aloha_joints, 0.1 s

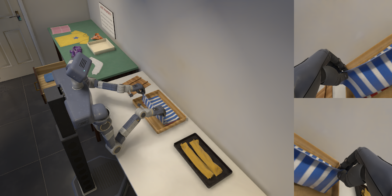R joints -6 14 -7 102 -15 -50 17, 590 -128 947, 50 0 -86, 86 0 50, 0, tips 16 38 124, 22 50 125, 4 48 125, -13 47 122, -28 49 109. L joints 57 54 -97 104 -6 -53 69, 589 176 946, 51 0 -86, -86 0 -51, 0, tips 15 -42 125, 21 -54 126, 3 -48 126, -13 -47 121, -28 -49 109. Torso joints 598. Base. Camera -113 -1089 2159, 38 65 -66, 86 -50 0
[0.988, 0.949, -1.699, 1.809, -0.105, -0.931, 1.206, 0.00, 0.015, -0.042, 0.125, 0.021, -0.054, 0.126, 0.003, -0.048, 0.126, -0.013, -0.047, 0.121, -0.028, -0.049, 0.109, -0.106, 0.238, -0.124, 1.782, -0.260, -0.873, 0.291, 0.00, 0.016, 0.038, 0.124, 0.022, 0.050, 0.125, 0.004, 0.048, 0.125, -0.013, 0.047, 0.122, -0.028, 0.049, 0.109, 0.598, 0.000, 0.000, 0.000]

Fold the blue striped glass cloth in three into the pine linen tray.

[0.922, 1.011, -1.643, 1.757, 0.028, -0.948, 1.164, 0.00, 0.017, -0.060, 0.117, 0.020, -0.044, 0.122, 0.004, -0.042, 0.122, -0.013, -0.047, 0.121, -0.028, -0.049, 0.109, -0.101, 0.319, -0.120, 1.729, -0.222, -0.946, 0.263, 0.00, 0.017, 0.052, 0.118, 0.020, 0.038, 0.121, 0.005, 0.045, 0.123, -0.013, 0.047, 0.122, -0.028, 0.048, 0.109, 0.598, 0.000, 0.000, 0.000]
